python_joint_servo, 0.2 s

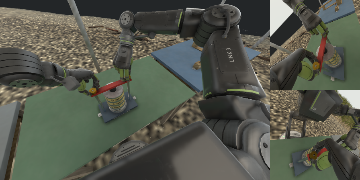R joints 113 33 -111 85 147 -88 -97, 419 -121 972, -1 0 -100, -78 62 0, 23, tips 16 30 123, 25 67 125, 6 67 125, -10 41 57, -21 41 52. L joints 133 39 -120 128 87 -42 50, 389 55 974, 0 0 -100, -73 68 0, 23, tips 16 -29 124, 24 -66 125, 6 -67 125, -10 -41 57, -21 -41 52. Torso joints 330. Base. Head -22 52. Camera 92 -28 1291, 57 -23 -79, -38 -93 0
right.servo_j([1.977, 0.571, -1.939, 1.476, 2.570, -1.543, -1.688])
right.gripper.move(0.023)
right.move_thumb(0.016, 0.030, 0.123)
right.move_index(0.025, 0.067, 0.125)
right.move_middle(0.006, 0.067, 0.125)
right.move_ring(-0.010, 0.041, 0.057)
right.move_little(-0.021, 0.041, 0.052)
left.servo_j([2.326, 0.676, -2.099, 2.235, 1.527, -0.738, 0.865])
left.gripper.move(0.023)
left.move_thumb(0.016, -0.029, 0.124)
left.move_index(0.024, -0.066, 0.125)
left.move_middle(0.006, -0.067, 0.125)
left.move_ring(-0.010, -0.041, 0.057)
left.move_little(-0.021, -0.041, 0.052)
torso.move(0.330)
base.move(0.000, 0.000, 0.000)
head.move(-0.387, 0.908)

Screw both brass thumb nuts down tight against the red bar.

right.servo_j([1.962, 0.681, -1.888, 1.587, 2.506, -1.375, -1.409])
right.gripper.move(0.008)
right.move_thumb(0.017, 0.055, 0.113)
right.move_index(0.022, 0.052, 0.120)
right.move_middle(0.005, 0.055, 0.120)
right.move_ring(-0.010, 0.042, 0.056)
left.servo_j([2.160, 0.761, -1.960, 2.145, 1.766, -0.751, 0.289])
left.gripper.move(0.008)
left.move_thumb(0.017, -0.054, 0.115)
left.move_index(0.021, -0.053, 0.121)
left.move_middle(0.006, -0.055, 0.120)
left.move_ring(-0.010, -0.042, 0.056)
left.move_little(-0.021, -0.041, 0.051)
torso.move(0.331)
head.move(-0.384, 0.907)
